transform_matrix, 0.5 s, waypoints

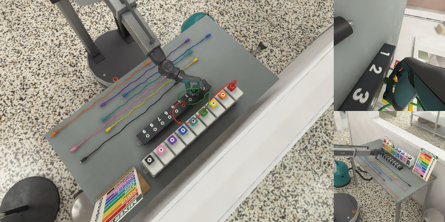R 849 103 53, 87 -16 -47, 18 98 0, 0, tips 16 36 103, 19 59 104, 7 33 70, -8 28 64, -17 31 56. Base. Camera 1008 -258 948, -20 18 -96, 61 79 2
matrix: -0.459 0.178 0.870 0.849 0.084 0.984 -0.157 0.103 -0.884 0.001 -0.467 0.053; gripper: 0.000; thumb: 0.016 0.036 0.103; index: 0.019 0.059 0.104; middle: 0.007 0.033 0.070; ring: -0.008 0.028 0.064; little: -0.017 0.031 0.056
base: 0.000 0.000 0.000

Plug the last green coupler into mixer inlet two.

matrix: -0.457 0.177 0.872 0.849 0.079 0.984 -0.159 0.103 -0.886 -0.004 -0.464 0.053; gripper: 0.008; thumb: 0.017 0.028 0.105; index: 0.018 0.067 0.106; middle: 0.006 0.036 0.087; ring: -0.009 0.030 0.073; little: -0.017 0.033 0.070
